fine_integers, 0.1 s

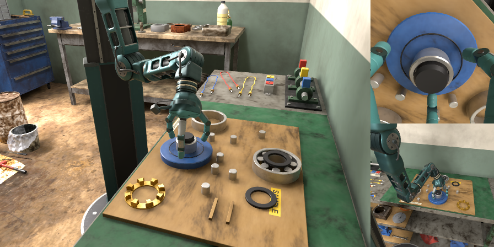R 421 160 62, 0 0 -100, -87 48 0, 111, tips 0 -76 153, 50 29 152, -50 29 152. Base. Camera 1130 -70 502, -85 27 -46, 31 95 -1
42145,16035,6248,-15938,27049,23,11135,0,-7570,15316,5036,2907,15246,-5029,2903,15245,0,0,0

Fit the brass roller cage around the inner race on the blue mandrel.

42152,16043,6240,-15938,27049,22,11516,0,-8170,15216,5040,2921,15237,-5038,2909,15237,-30,0,-2
